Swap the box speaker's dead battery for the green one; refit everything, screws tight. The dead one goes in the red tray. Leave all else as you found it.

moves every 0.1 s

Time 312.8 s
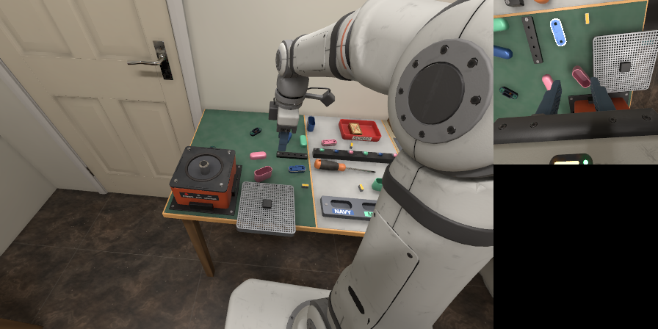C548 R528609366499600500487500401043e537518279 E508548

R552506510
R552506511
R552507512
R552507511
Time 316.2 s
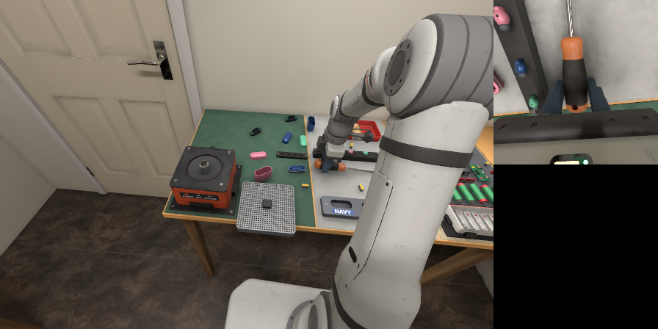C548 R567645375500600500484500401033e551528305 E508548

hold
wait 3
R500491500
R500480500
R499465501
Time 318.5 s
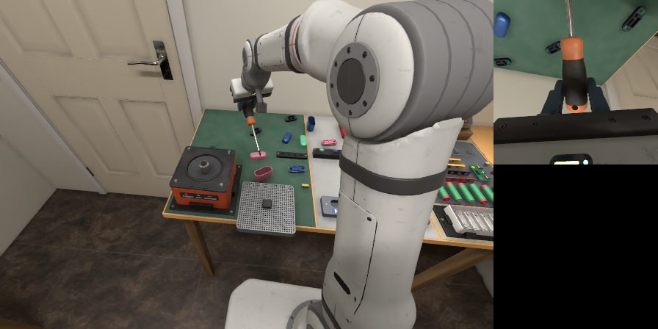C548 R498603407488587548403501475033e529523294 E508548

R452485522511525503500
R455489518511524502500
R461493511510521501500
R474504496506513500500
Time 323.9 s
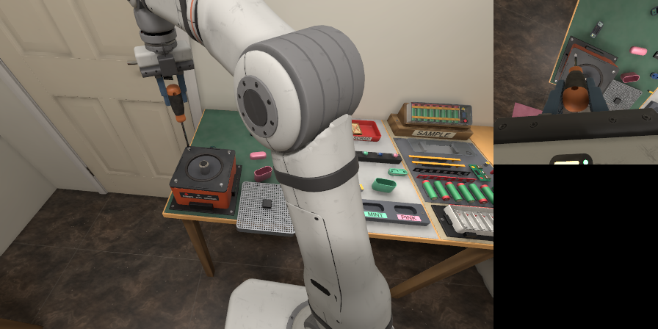C548 R456579373500600500593500537031e510529298 E508548

R499506503
R500505501
R500504500
R500504500500504500500
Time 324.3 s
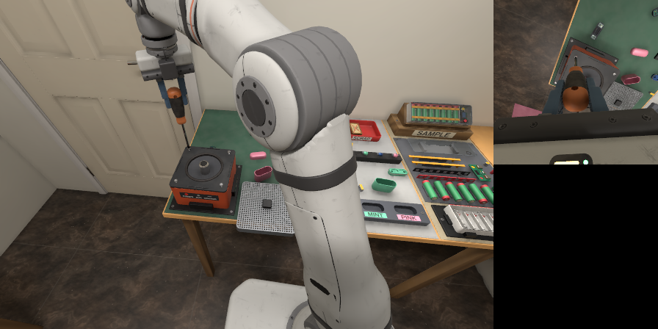C548 R456581374500600500593500537031e510530299 E508548

R499504500500523500500
R499504500500545500500
R498504500500557500500
R498504501500560500500
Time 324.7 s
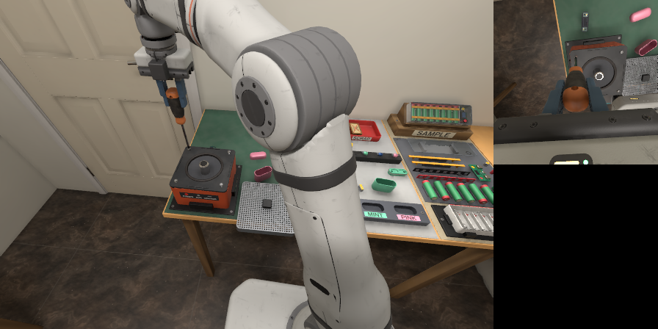C548 R455581374500600501597500475031e510530299 E508548

R498504501500561500500
R498504502499561501500
R499504502500561501500
R499504502500561501500
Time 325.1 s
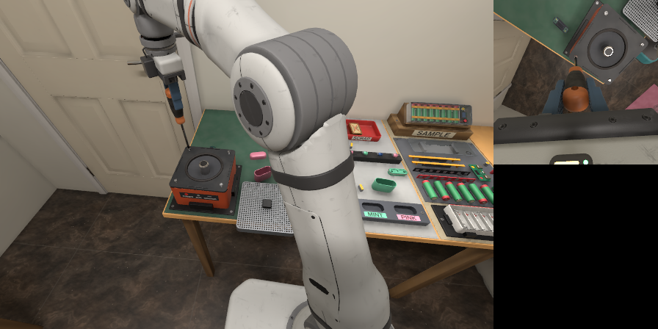C548 R455581374500600500544500410031e509530299 E508548

R499504502500561500500
R499504502500560500500
R500504502500560500500
R500504502500560501500
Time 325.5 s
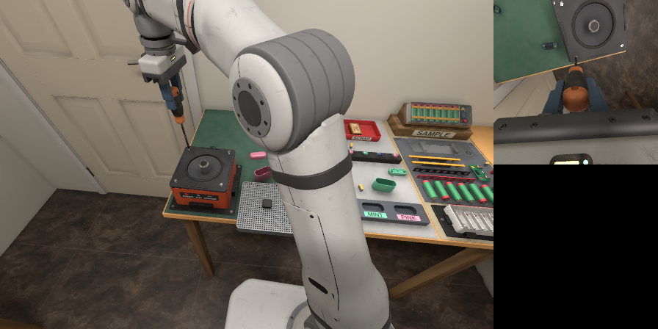C548 R455581375501600500471501404031e509530300 E508548

R500504502500561501500
R500504502500561501500
R501504502500561500500
R501504502500561501500
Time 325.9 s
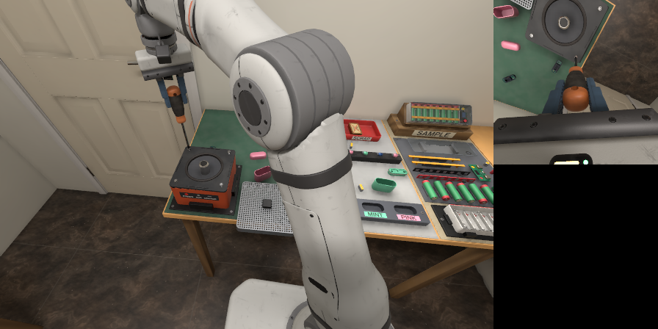C548 R456581375500600500405500469031e509530300 E508548

R501504501500561501500
R501504501500560500500
R501504500500560500500
R501504500500561500500
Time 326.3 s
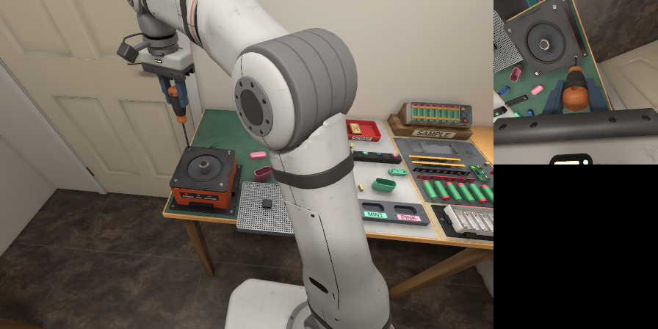C548 R456581375500600500414500551031e510530300 E508548

R501504500500561500500
R500504500500557500500
R500504500500537500500
hold
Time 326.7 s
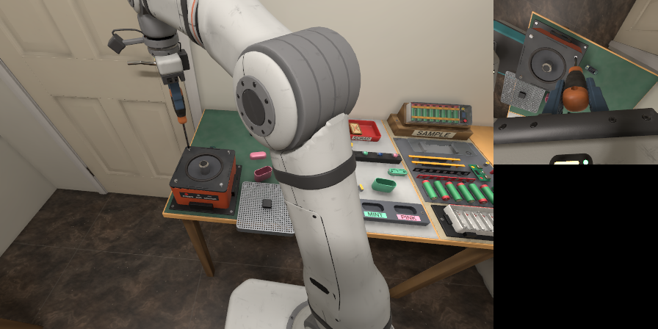C548 R456581375500600500462500593031e510530300 E508548

R500504501500503500500
hold
R500503501
R500498501
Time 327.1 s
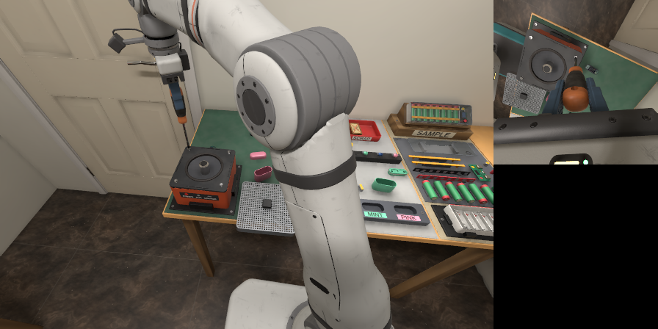C548 R456581375500600500463500593031e510530300 E508548

R500494501500496500500
R499493501501476500500
R499496500501455500500
R499499500500443500500
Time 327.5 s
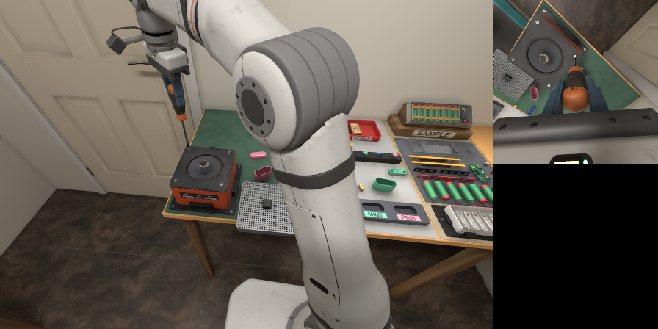C548 R456579375500600501435499576031e510530300 E508548

R499500501500441499500
R499500501500440499500
R498500500500440500500
R499500500500440500500
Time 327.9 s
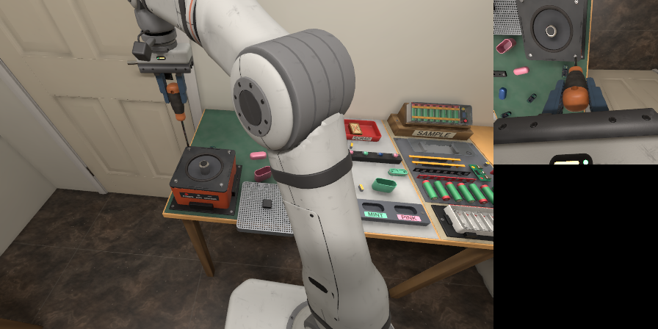C548 R456579375500600500400500491031e509530300 E508548

R499500500500441500500
R498500499500441500500
R498499499500440500500
R499499498500440500500
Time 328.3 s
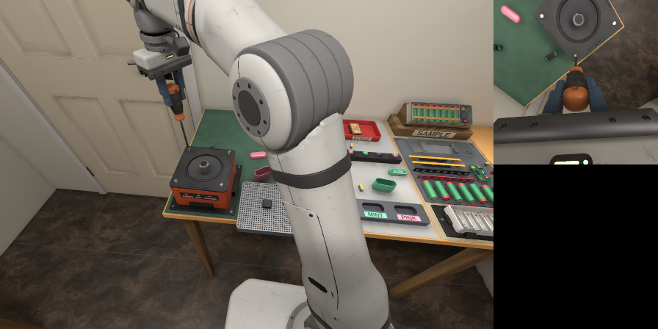C548 R455579375500600500442500419031e509531300 E508548

R500500498500440500500
R500500498501440500500
R500499499501440500500
R500499498500440499500
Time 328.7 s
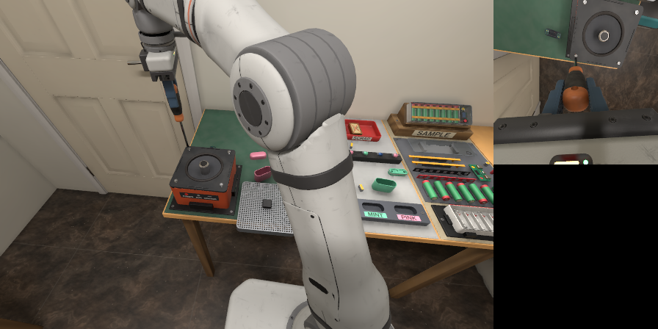C548 R455579374500600500523500403031e509530300 E508548

R501500499500440499500
R501500499500440500500
R501499499500441501500
R501499499500441500500
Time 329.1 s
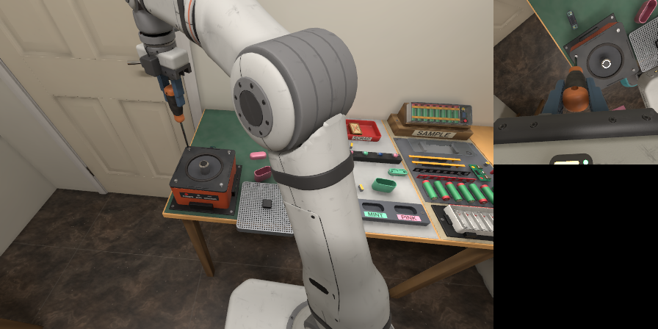C548 R455579374500600500588500453031e509530299 E508548

R502500499501440500500
R502500499500440500500
R502500500500444500500
R501504500500464500500
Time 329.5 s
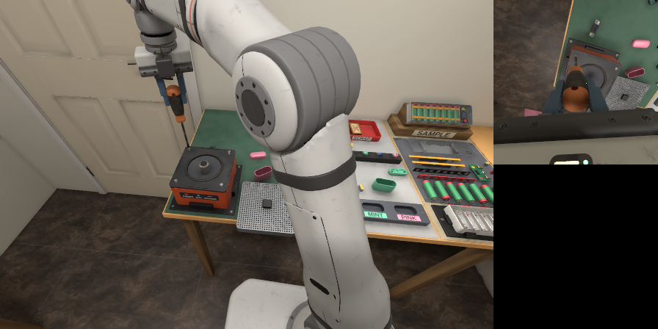C548 R456580374500600500595500532031e510530299 E508548

R500508500500489500500
R499506500500521500500
R498503500500545500500
R498503500500558500500
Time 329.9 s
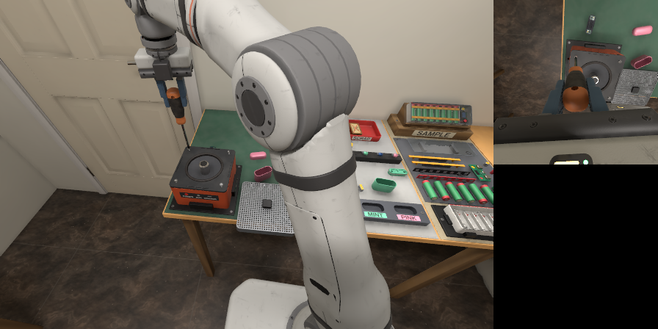C548 R456581374500600500600500496031e510530299 E508548

R498503500500561500500
R498503501500561501500
R498503501500561501500
R499503502500561501500
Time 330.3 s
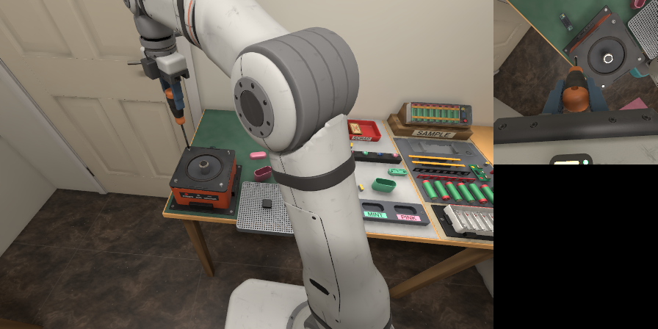C548 R455581374500600501570500429031e509530299 E508548

R499503502499561501500
R499503502499561501500
R499503502500561500500
R499503502500560500500
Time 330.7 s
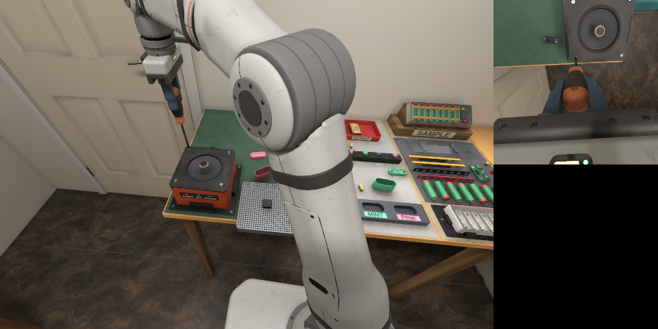C548 R455581375500600500492500400031e509530300 E508548

R500503502500560501500
R500503502500561501500
R500503502500561500500
R500503502500561500500
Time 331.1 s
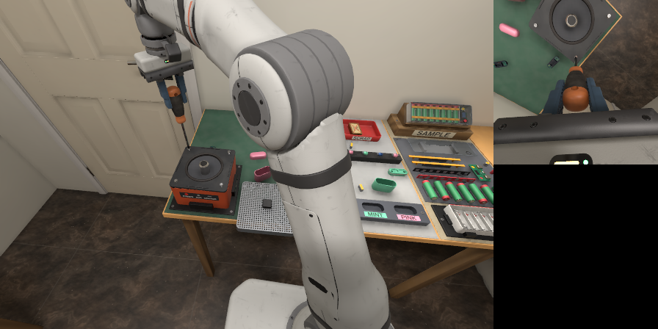C548 R455581375501600500414500449031e509531300 E508548

R501503501500561501500
R501503501501561501500
R501503501500561500500
R501503500500561500500
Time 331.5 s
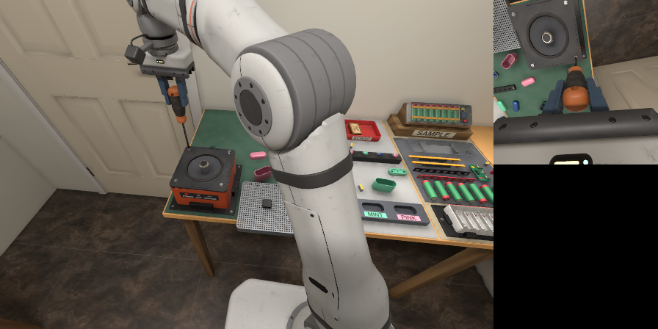C548 R456581375500600500405500532031e509530300 E508548

R501503500500561500500
R501503499501561500500
R500503500500557500500
R500503500500537500500
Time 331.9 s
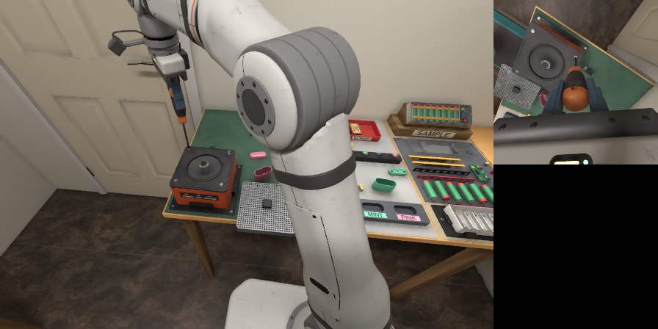C548 R456581375500600500457500590031e510530300 E508548

R500503501500516500500
hold
hold
R500498500
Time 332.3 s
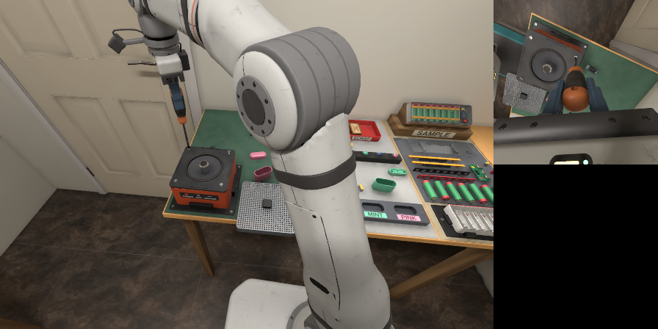C548 R456581375500600500463500593031e510530300 E508548

R500494500500496500500
R499493501501476500500
R499496501501455500500
R499500501500443500500
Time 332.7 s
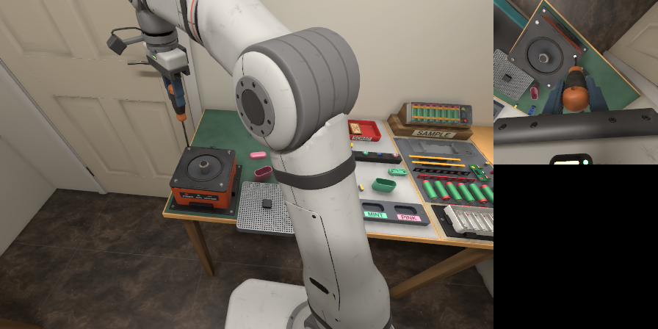C548 R456579375500600501428499569031e510530299 E508548

R499500501500441500500
R499499501500440500500
R498499500500440499500
R498500500500440499500
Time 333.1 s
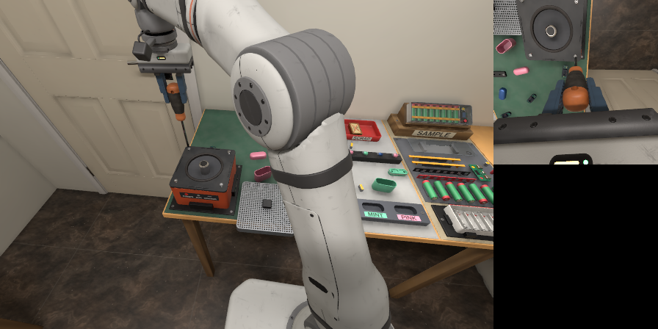C548 R456579375500600500400500491031e509530300 E508548

R499500499500441500500
R499500499500440500500
R499499499500440500500
R499500499500440500500
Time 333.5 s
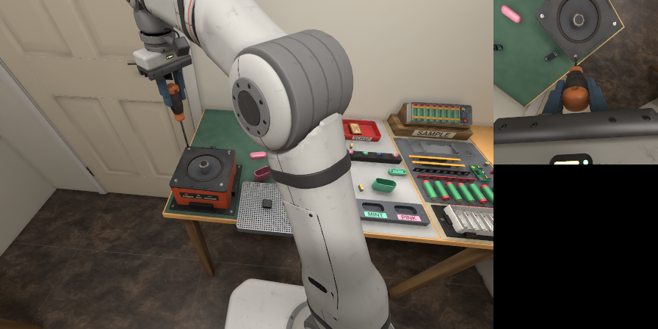C548 R455579375500600500433500425031e509531300 E508548

R499500499500440500500
R500499498501440500500
R500499498501441500500
R501499498500441500500
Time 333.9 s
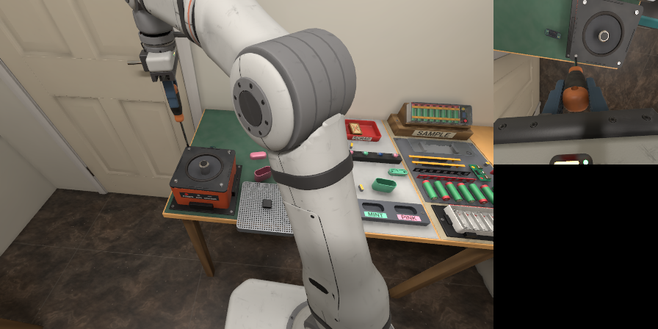C548 R455579374500600500512500401031e509530299 E508548

R500500499500440500500
R500500499500440500500
R501500498501440500500
R502499499501440500500
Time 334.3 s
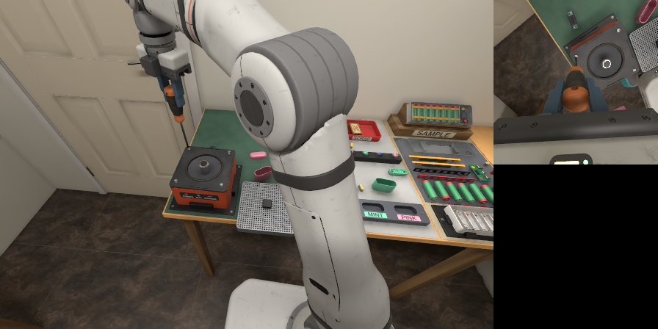C548 R455580374500600500589501454031e510530299 E508548

R502499499500440500500
R502499500500440500500
R501501500500444500500
R501504500500464500500
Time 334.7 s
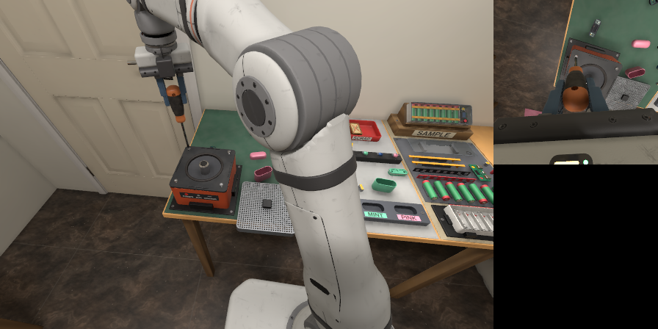C548 R456580374500600500595500532031e510530299 E508548

R500508500500490500500
R500506500500521500500
R499503499500545500500
R498503500500558500500
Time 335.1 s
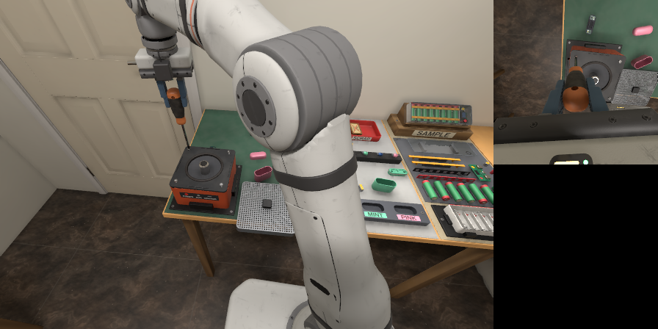C548 R456581374500600500600500506031e510530299 E508548

R498503500500561500500
R498503501500561500500
R498503501500561500500
R499503502499561501500
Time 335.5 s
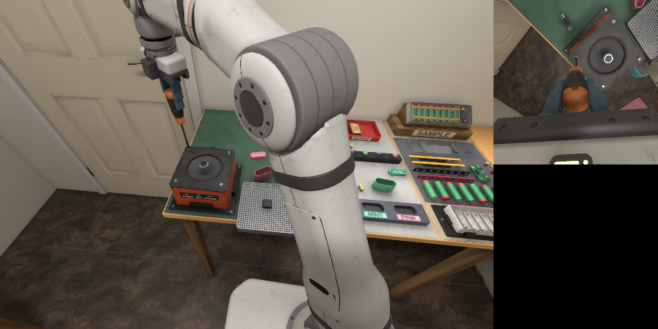C548 R455581374500600501562500422031e509530299 E508548

R499503502500561501500
R499503502500561501500
R499503502500560500500
R499503502500560501500
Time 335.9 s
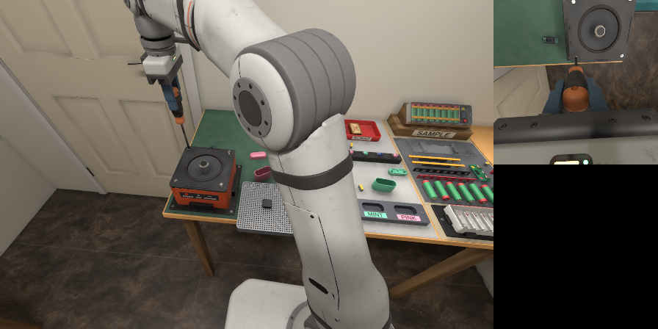C548 R455581375500600500492501400031e509530300 E508548

R500503502500561501500
R500503502500561501500
R500503502500561501500
R501503502500561501500
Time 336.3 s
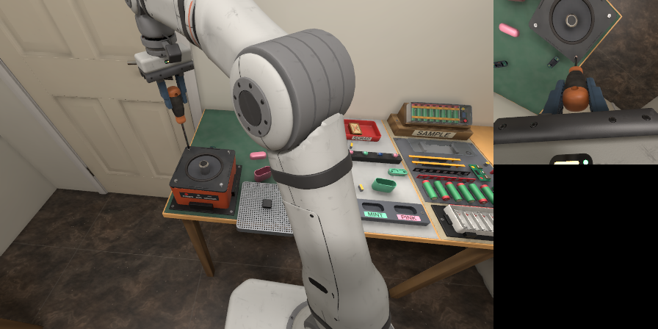C548 R455581375500600500414500449031e509530300 E508548

R501503501500561501500
R501503501500561500500
R500503501500561500500
R501503500500561500500
